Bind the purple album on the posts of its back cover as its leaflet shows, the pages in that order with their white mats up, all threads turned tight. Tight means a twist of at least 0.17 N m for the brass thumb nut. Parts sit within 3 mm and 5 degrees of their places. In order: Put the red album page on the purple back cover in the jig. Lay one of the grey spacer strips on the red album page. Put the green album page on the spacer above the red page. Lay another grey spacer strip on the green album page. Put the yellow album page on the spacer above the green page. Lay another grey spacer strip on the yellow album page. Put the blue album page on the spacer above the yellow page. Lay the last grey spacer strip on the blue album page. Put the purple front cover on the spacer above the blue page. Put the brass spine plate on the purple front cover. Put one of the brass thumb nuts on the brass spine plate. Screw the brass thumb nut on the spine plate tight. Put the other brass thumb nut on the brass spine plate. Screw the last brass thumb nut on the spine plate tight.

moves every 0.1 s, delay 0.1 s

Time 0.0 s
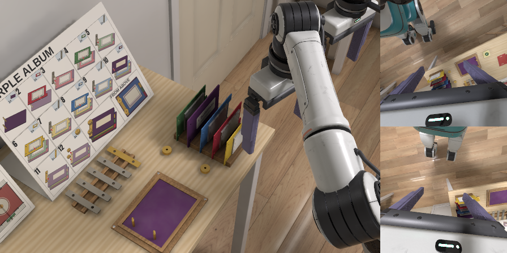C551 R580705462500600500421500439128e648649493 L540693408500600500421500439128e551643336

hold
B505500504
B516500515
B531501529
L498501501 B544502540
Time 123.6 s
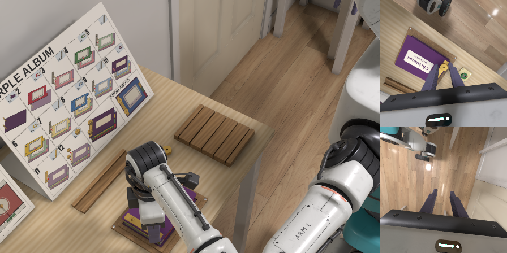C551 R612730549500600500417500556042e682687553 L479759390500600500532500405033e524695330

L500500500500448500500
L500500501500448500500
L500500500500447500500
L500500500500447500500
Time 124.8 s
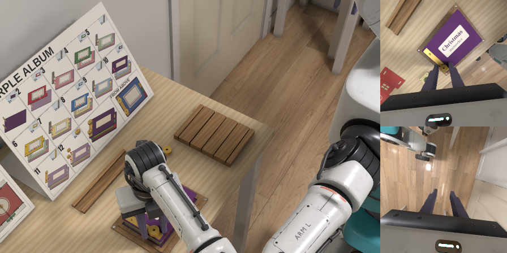C551 R612730549500600500417500556042e682687553 L479759390500600500596500529033e523696330

L500500500500538500500
L500500500500549499500
L499500500500554500500
L499500500500554500500
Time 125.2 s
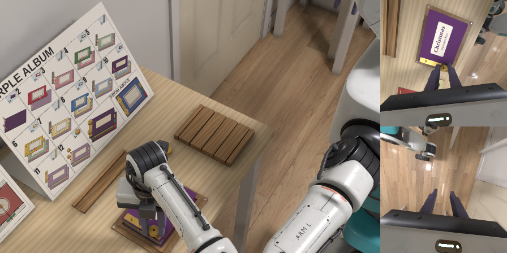C551 R612730549500600500417500556042e682687553 L480759390500600500595500467024e524695330

L499500500500554500500
L499500500500555500500
L500500500500495500500
hold
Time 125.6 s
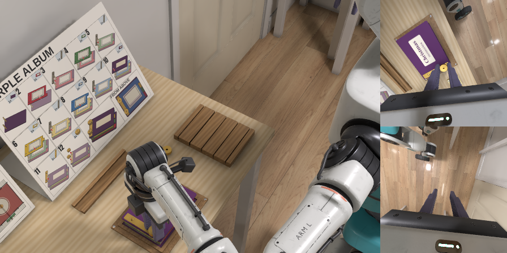C551 R612730549500600500417500556042e682687553 L480759390500600500550500413024e524695330

hold
hold
hold
L500500500500512500500
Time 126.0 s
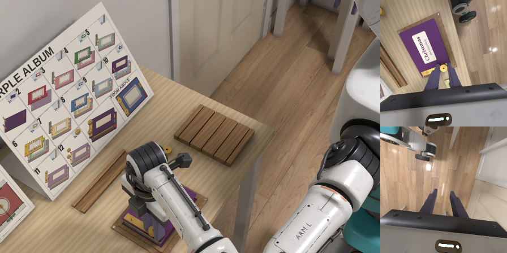C551 R612730549500600500417500556042e682687553 L480759390500600500569500428024e524695330

L500500500500525500500
L500500500500537500500
L499500500500546500500
L499500500500550500500
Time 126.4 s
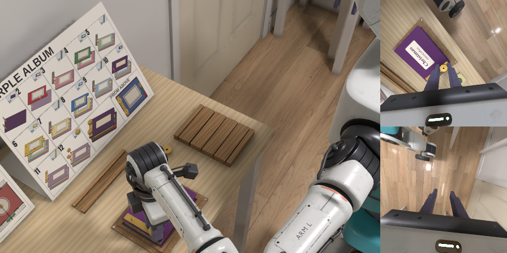C551 R612730549500600500417500556042e682686553 L480759390500600500523500403024e524695330

L499500501500551500500
L499500501500551500500
L499500501500551500500
L499500501500551500500
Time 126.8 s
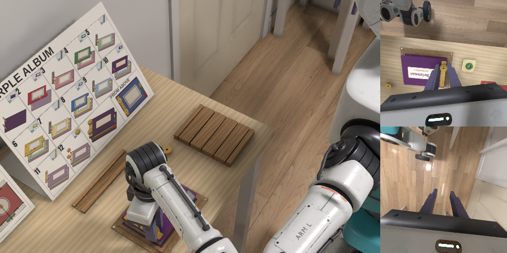C551 R612730549500600500417500556042e682687553 L480759390500600500449500414024e524695330

L499500501500551500500
L499500501500551501500
L500500501501551501500
L500500501501551500500
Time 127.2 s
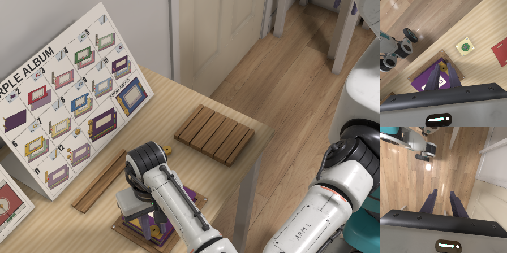C551 R612730549500600500417500556042e682687553 L480759390500600499406500466024e524696330

L500500501500551500500
L500500501500551500500
L500500500500551500500
L500500500500552500500
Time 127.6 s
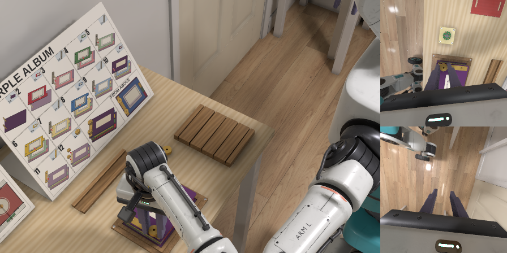C551 R612730549500600500417500556042e682687553 L480759390500600500409500541024e524695330

L500500500500552500500
L500500500500551500500
L500500500500549500500
L500500500500538500500
